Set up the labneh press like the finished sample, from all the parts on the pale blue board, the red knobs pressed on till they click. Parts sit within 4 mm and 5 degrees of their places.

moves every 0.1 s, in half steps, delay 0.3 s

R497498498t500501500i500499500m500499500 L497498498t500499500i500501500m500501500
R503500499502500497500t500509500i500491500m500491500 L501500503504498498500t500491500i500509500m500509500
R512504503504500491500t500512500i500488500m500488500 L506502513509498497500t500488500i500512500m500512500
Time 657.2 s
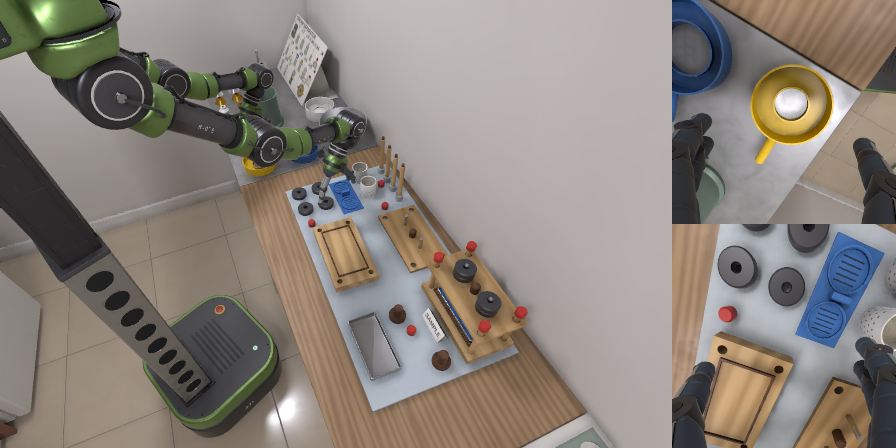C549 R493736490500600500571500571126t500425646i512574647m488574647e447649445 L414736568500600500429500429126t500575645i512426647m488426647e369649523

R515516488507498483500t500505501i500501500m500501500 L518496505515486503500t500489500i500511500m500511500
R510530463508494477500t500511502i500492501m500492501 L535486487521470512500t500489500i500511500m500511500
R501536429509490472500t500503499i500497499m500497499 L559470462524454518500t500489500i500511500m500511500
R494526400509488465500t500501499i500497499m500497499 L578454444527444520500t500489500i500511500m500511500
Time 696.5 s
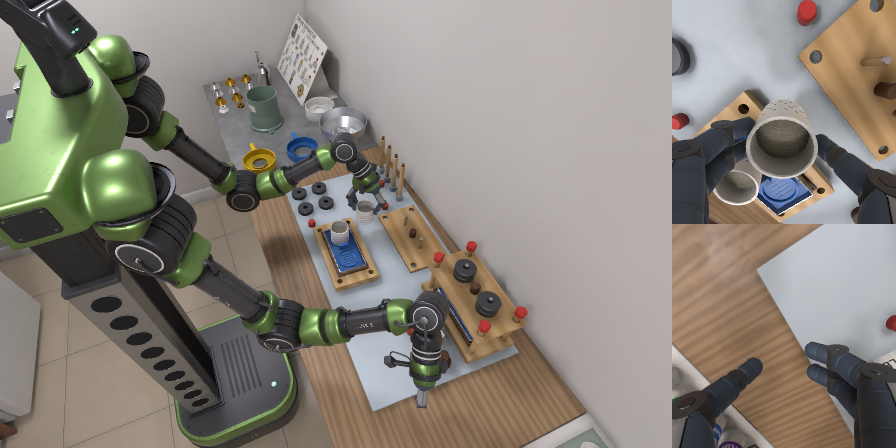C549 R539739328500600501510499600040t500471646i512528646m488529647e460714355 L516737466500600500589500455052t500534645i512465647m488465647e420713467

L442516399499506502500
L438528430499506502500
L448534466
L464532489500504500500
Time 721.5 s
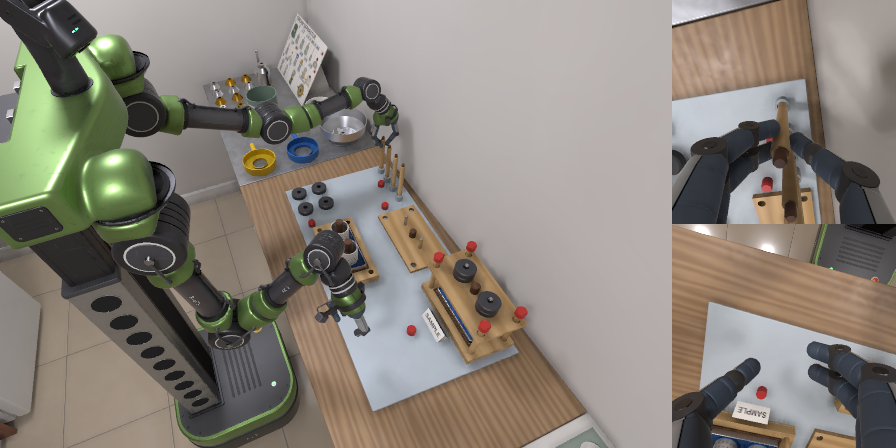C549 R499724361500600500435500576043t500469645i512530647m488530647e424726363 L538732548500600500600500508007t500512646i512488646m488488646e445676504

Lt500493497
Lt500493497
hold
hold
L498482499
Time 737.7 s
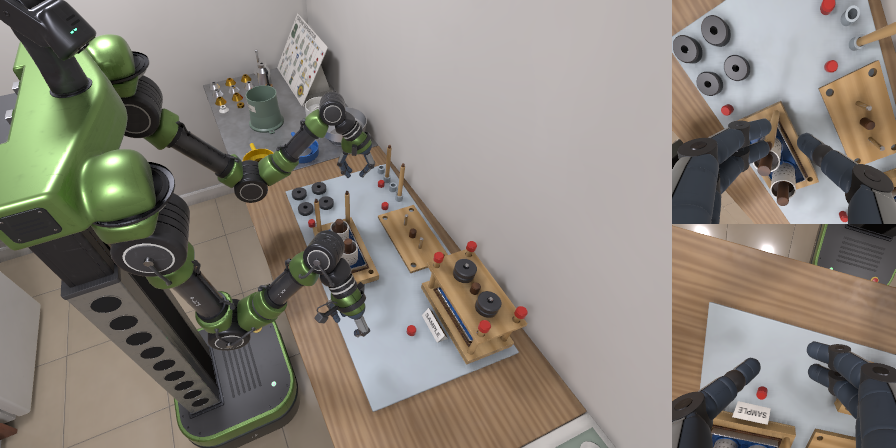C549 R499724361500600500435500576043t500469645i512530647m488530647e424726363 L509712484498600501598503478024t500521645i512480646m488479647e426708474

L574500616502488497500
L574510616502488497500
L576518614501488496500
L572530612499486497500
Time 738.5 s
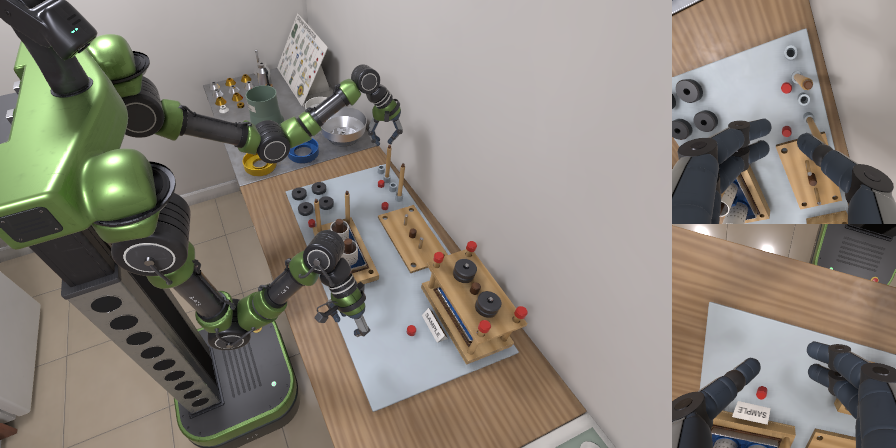C549 R499724361500600500435500576043t500469645i512530647m488530647e424726363 L536712526499600500600501494024t500521645i512480646m488479647e443686493

hold
hold
hold
L497500498
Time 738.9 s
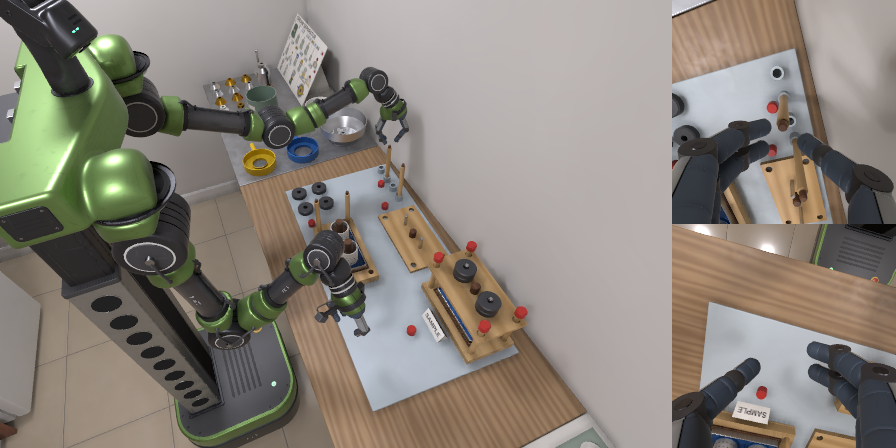C549 R499724361500600500434500576043t500469645i512530647m488530647e424726363 L542718535499600500600501499024t500521645i512480646m488479647e447676499

hold
L497508498t500499500m500501500
L497524498t500496499i500503499m500504499
L497544498t500499500i500500501m500501500
L497560501t500497499i500503500m500503499
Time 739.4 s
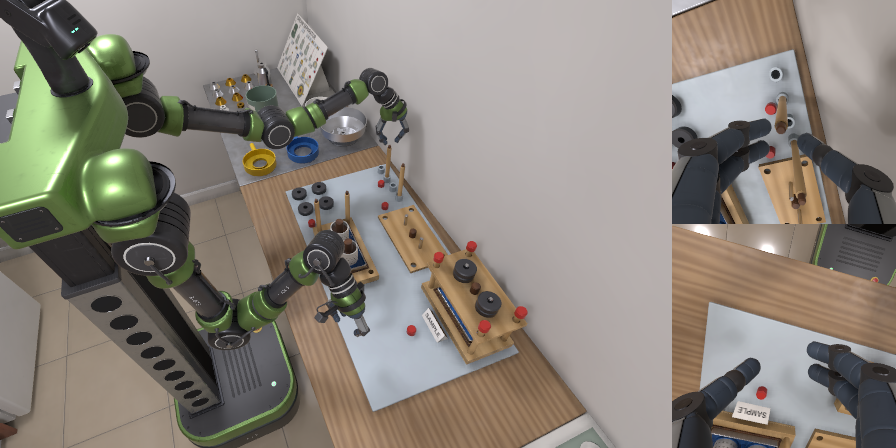C549 R499724361500600500435500576043t500469645i512530647m488530647e424726363 L542719535500600500600500499024t500521645i512480646m488479647e447677498

L497562501t500499500m500502500
L497550501t500498500i500502500
L498532499t500500501
Lt500499500i500502500m500501500
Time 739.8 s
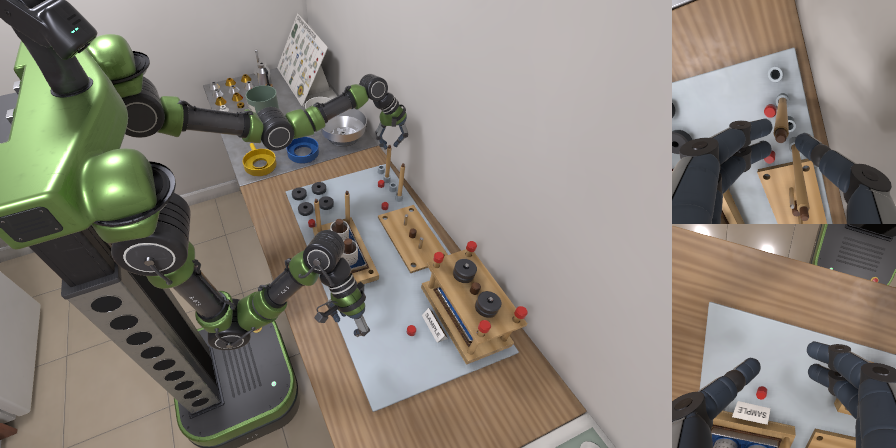C549 R499724361500600500435500576043t500469645i512530647m488530647e424726363 L542724535500600500600500499021t500519645i512481646m488481646e447678498

Lt500500501i500501500m500500501
hold
hold
Li500499500
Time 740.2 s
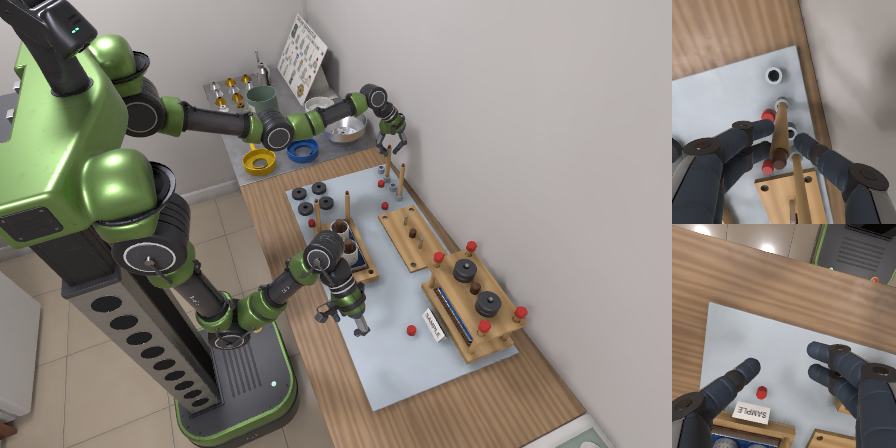C549 R499724361500600500435500576043t500469645i512530647m488530647e424726363 L542732535500600500600500499018t500518645i512483647m488483646e446678498

Lt500497500i500502500m500502500
Lt500496500i500503500m500504499
Lt500496500m500505499
Lt500496500i500504500m500505499
Lt500495499i500504499m500504499
Lt500495499i500504499m500504499
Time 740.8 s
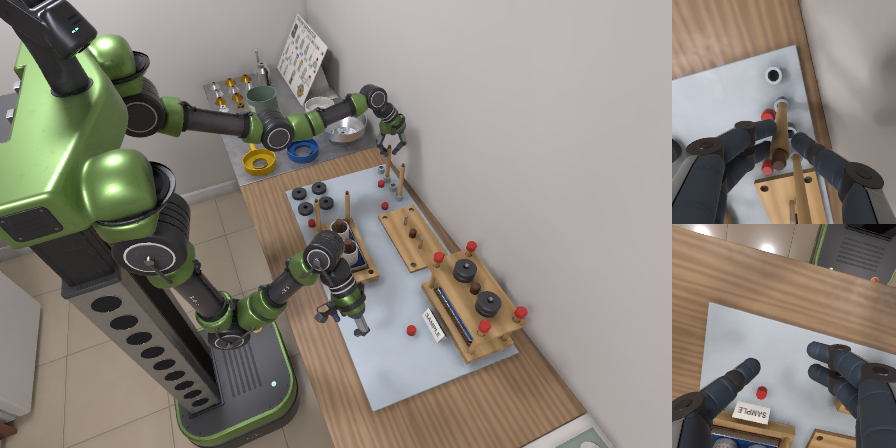C549 R499724361500600500435500576043t500469645i512530647m488530647e424726363 L542733535500600500600500499013t500515646i512485646m488485647e446678498

Lt500494498i500505499m500505499
Lt500493497
Lt500493497
Li500504498
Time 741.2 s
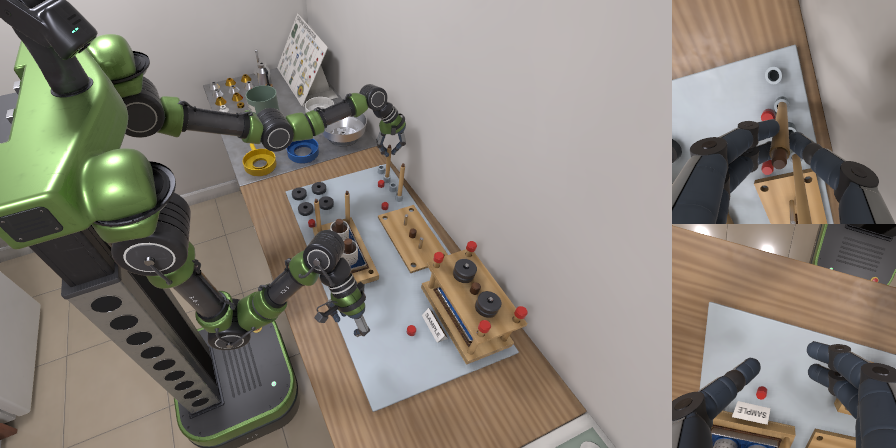C549 R499724361500600500435500576043t500469645i512530647m488530647e424726363 L542733535500600500600500499007t500512646i512487646m488488646e446678498

Lt500493497m500504498
hold
hold
L496482499
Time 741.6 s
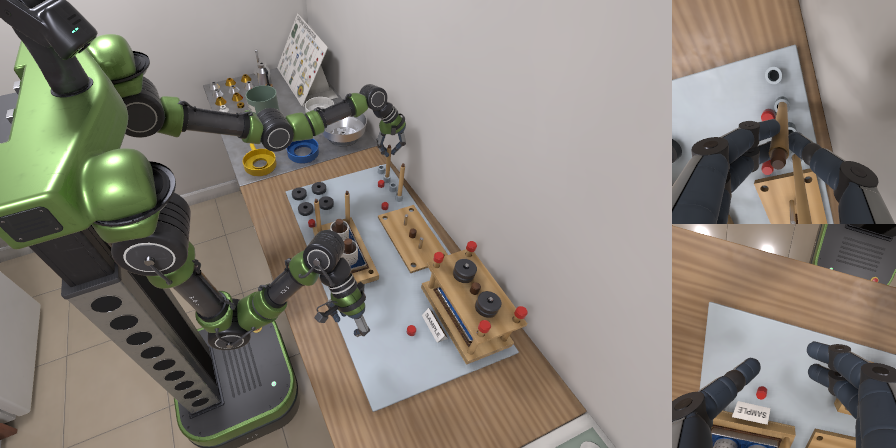C549 R499724361500600500435500576043t500469645i512530647m488530647e424726363 L542733535500600500600500499006t500511645i512488646m488489647e446678498

L497464498
L496448495500502500500
L496438488500506500500
L490436457500512500500
L481438423500518500500
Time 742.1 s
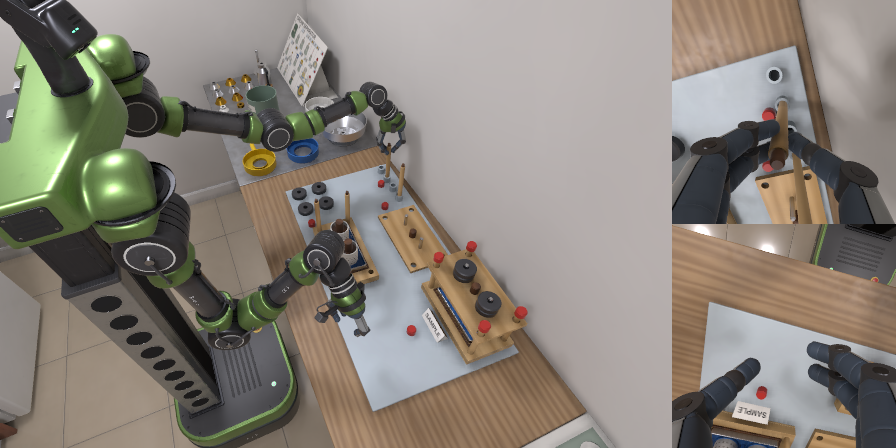C549 R499724361500600500435500576043t500469645i512530647m488530647e424726363 L542729535500600500600500499006t500511645i512487646m488488646e446678498

L474450390500520500500
L471460373502522501500
L469472365501522503500
L470480363501520503500
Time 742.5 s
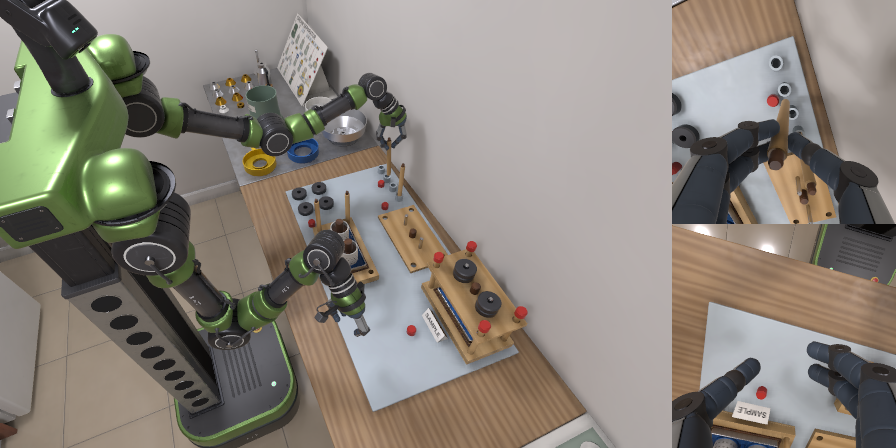C549 R499724361500600500435500576043t500469645i512530647m488530647e424726363 L541719527500600501600500492006t500511645i512487646m488488646e446681496

L470486363499520502500
L470488363499518502500
L468490364499518502500
L469492362501518503500
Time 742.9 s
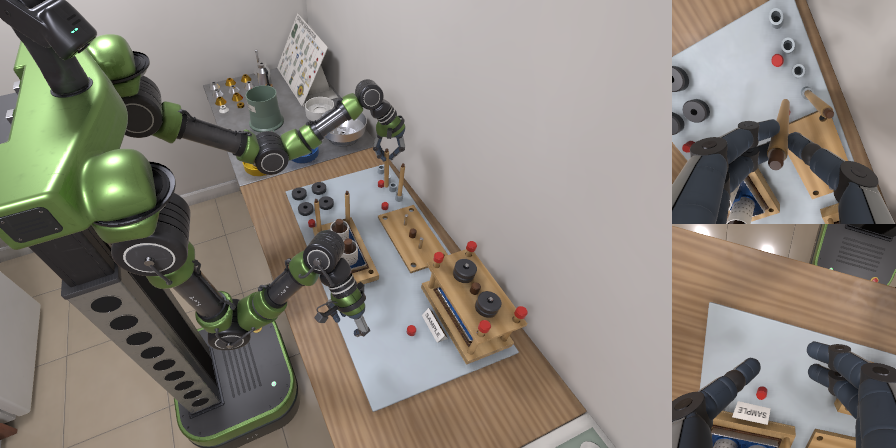C549 R499724361500600500435500576043t500469645i512530647m488530647e424726363 L536715504500600502598501479006t500511645i512487646m488488646e443690486

L469496362501520503500
L469498362499520502500
L469498365499518502500
L469500365499518502500
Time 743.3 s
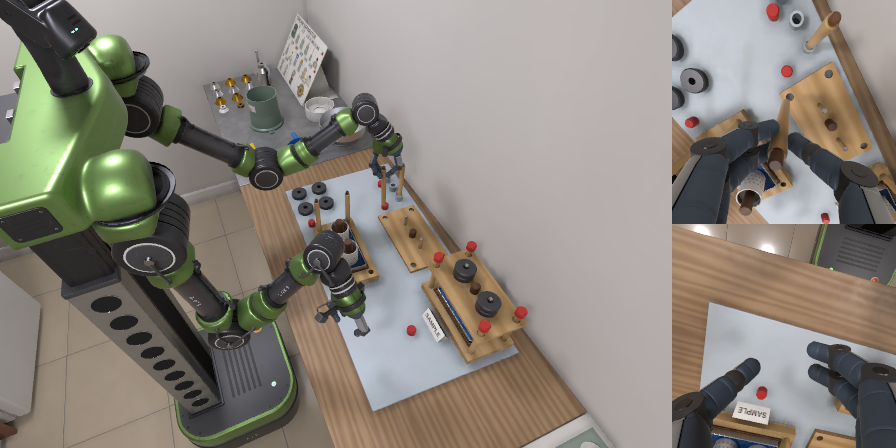C549 R499724361500600500435500576043t500469645i512530647m488530647e424726363 L532713481499600502595501469006t500511645i512487646m488488646e440697475

L469502365499518502500
L468506364499518502500
L468512364501518503500
L468518366501520503500
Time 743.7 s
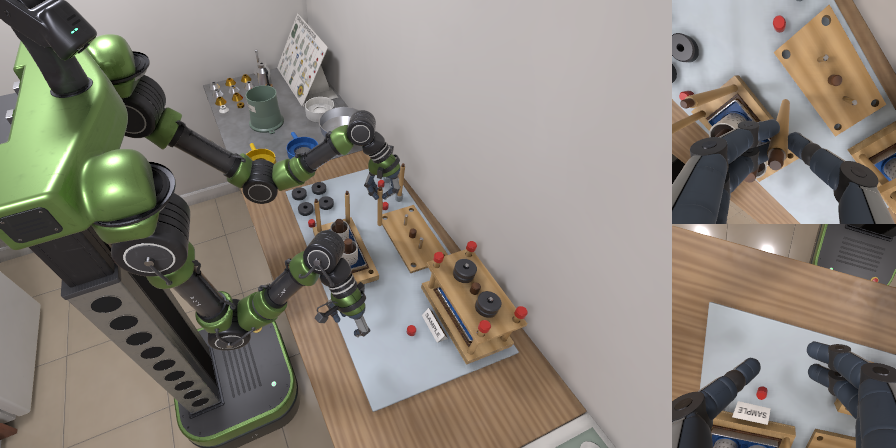C549 R499724361500600500435500576043t500469645i512530647m488530647e424726363 L527713458499600502591502458006t500511645i512487646m488488646e437700465

L469528379499518502500
L472538398499518502500
L480540432500514500500
L488536461
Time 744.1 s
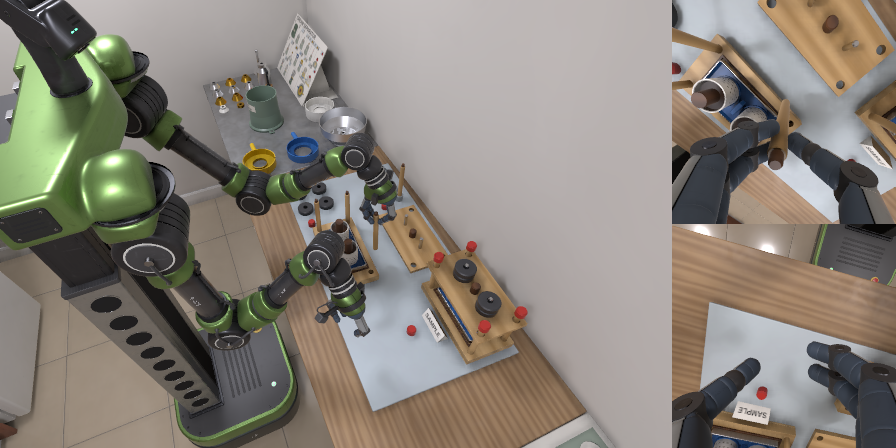C549 R499724361500600500435500576043t500469645i512530647m488530647e424726363 L522716434497600503586504449006t500511645i512487646m488488646e434702455

L494524484
L496512495497502501500
hold
hold
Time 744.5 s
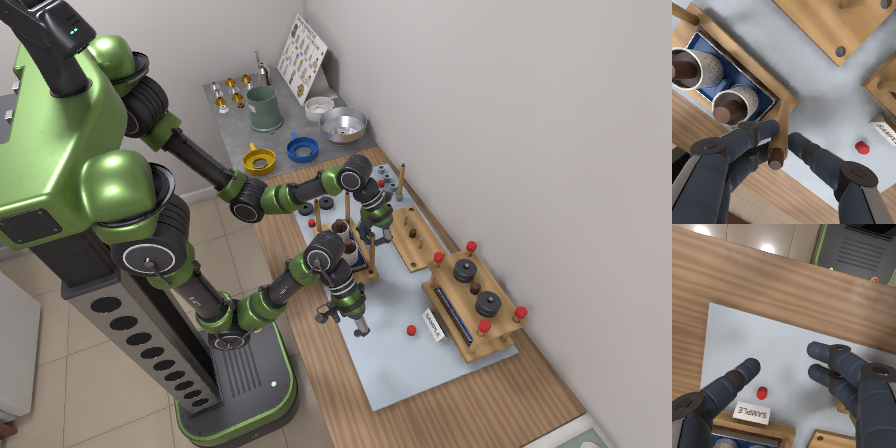C549 R499724361500600500435500576043t500469645i512530647m488530647e424726363 L519722423497600503582504443006t500511645i512487646m488488646e431704449

hold
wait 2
L498498503
hold
hold
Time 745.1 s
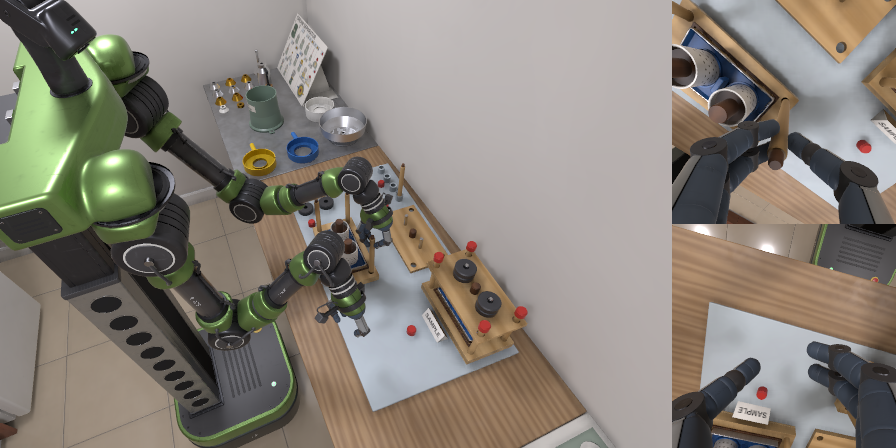C549 R499724361500600500435500576043t500469645i512530647m488530647e424726363 L519723422497600502581504442006t500511645i512487646m488488646e431705449

hold
L496502502501500498500
L493506503
L493512503
L496518502500500500500
L499524502501500503500
L502530501
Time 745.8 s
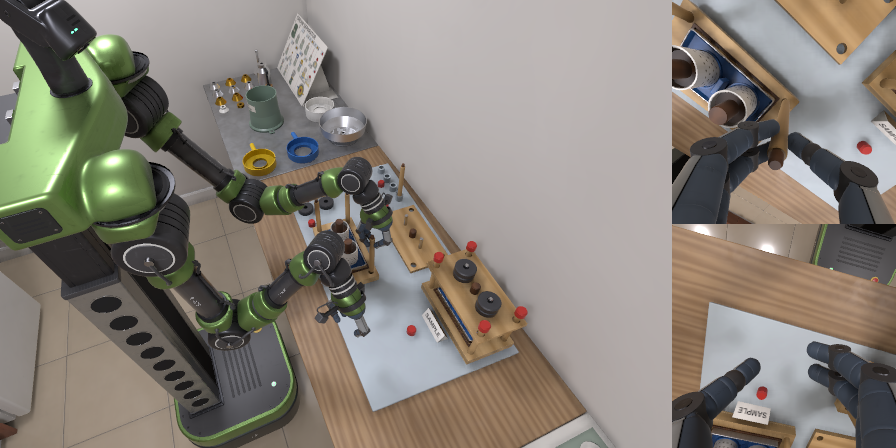C549 R499724361500600500435500576043t500469645i512530647m488530647e424726363 L519724423497600503581504442006t500511645i512487646m488488646e430705449

L502528501501500503500
L500522500
L497512501
L497506501
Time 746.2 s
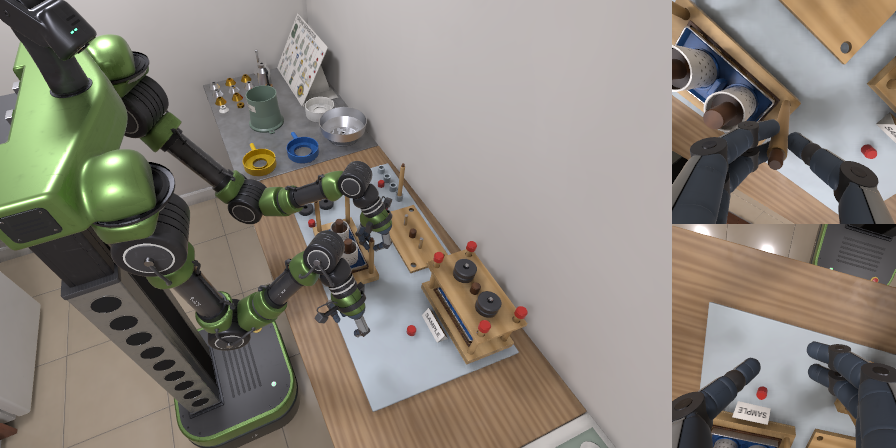C549 R499724361500600500435500576043t500469645i512530647m488530647e424726363 L519728423496600503581505442006t500511645i512487646m488488646e429706450

hold
hold
hold
hold
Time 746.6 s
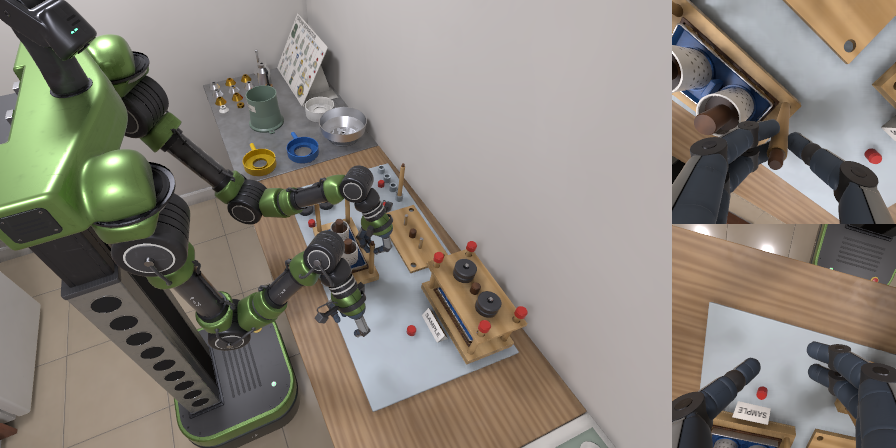C549 R499724361500600500435500576043t500469645i512530647m488530647e424726363 L519731423496600503581505442006t500511645i512487646m488488646e429706450

L497498501t500498499i500502499m500502499
L497496501t500501500i500500501m500501500
Lt500502500i500499500m500499500
L497492501t500502500i500497500m500497500
L496476502t500503500i500496500m500496500
L498454503t500508500i500492500m500492500
L497430505500498500500i500494500m500494500
L502414511501496498500i500497500
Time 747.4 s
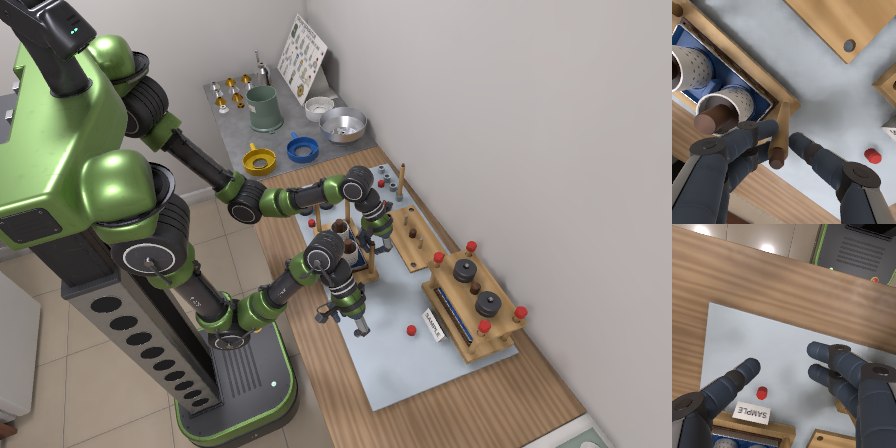C549 R499724361500600500435500576043t500469645i512530647m488530647e424726363 L519731423496600503581505442009t500513645i512486647m488487646e429706450

L511414538501488498500
L523426570499482497500t500501500
L535444600499478497500
L540460617499478497500
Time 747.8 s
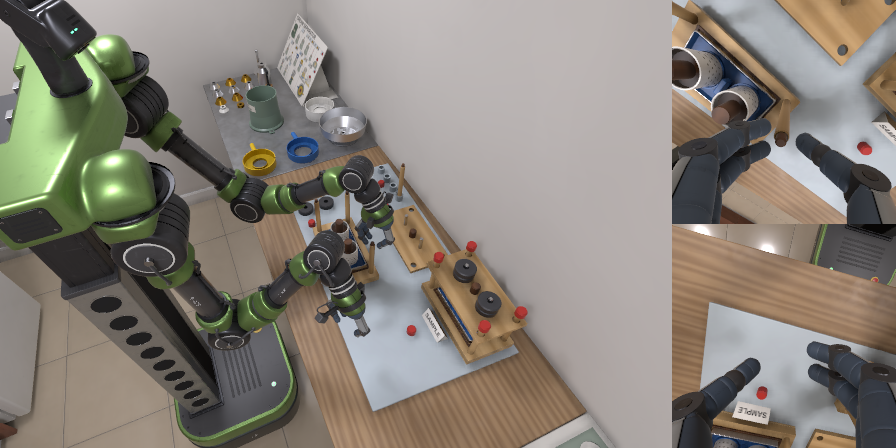C549 R499724361500600500435500576043t500469645i512530647m488530647e424726363 L519723423496600503582505442022t500520645i512480647m488481646e432703449

L543472624499480497500
L543480627499480497500
L545486628499480497500
L545492628499480497500
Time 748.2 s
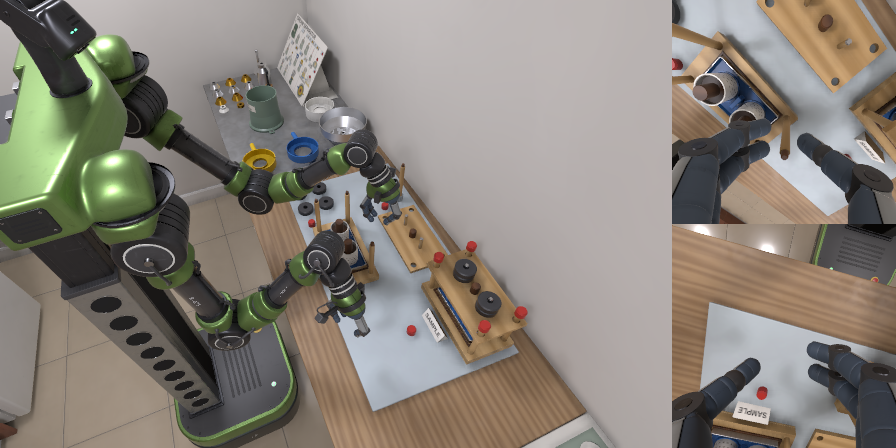C549 R499724361500600500435500576043t500469645i512530647m488530647e424726363 L525710437497600503588504452024t500521645i512480647m488480646e438699454

L544496630501480498500
L544498630501480498500
L544502630499482497500
L545506628501482496500
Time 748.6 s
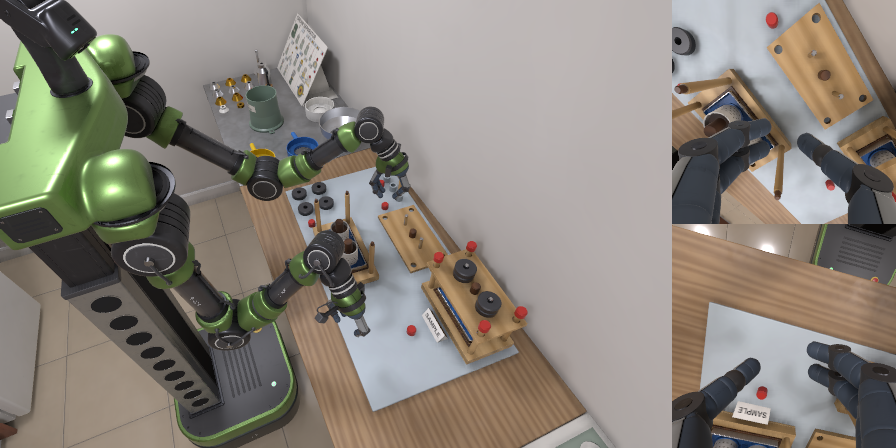C549 R499724361500600500435500576043t500469645i512530647m488530647e424726363 L533708459498600502593503463024t500521645i512480647m488480646e443694464

L545510628501482496500
L543516627499480497500
L541526623499480497500
L539536615499480497500
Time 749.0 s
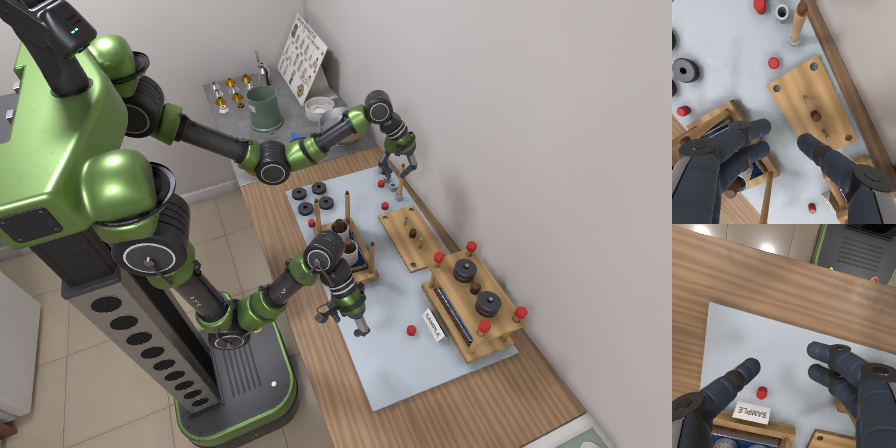C549 R499724361500600500435500576043t500469645i512530647m488530647e424726363 L541708481498600501596502473024t500521645i512480647m488480646e447688474

L529544586499484497500
L519542555501488496500
L507530526
L501514510501496498500
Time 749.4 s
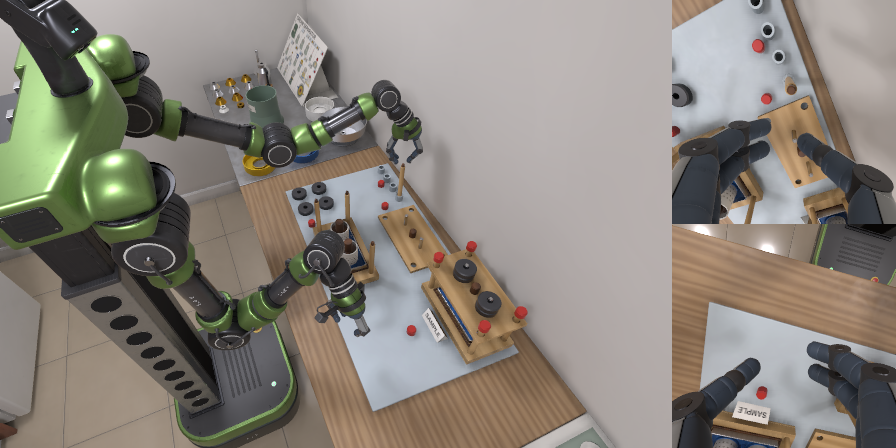C549 R499724361500600500435500576043t500469645i512530647m488530647e424726363 L549713502499600500599501485024t500521645i512480647m488480646e451680483

hold
hold
hold
hold
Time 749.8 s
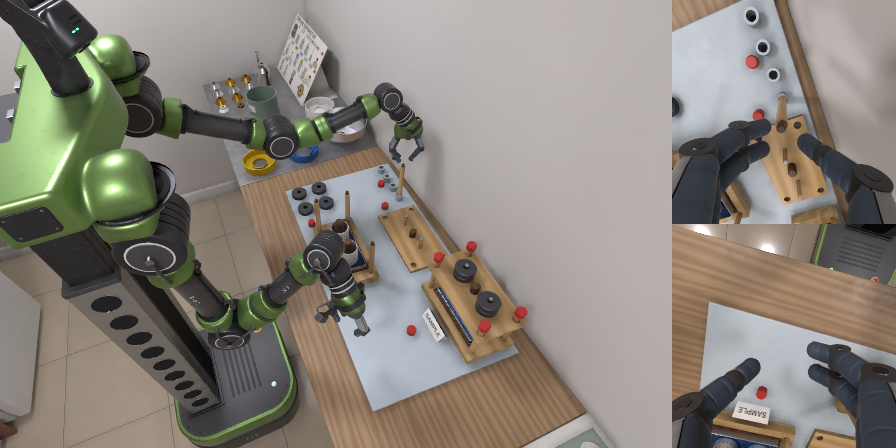C549 R499724361500600500434500576043t500469645i512530647m488530647e424726363 L551718509500600500600500490024t500521645i512480647m488480646e451677487

hold
L497500498
hold
hold
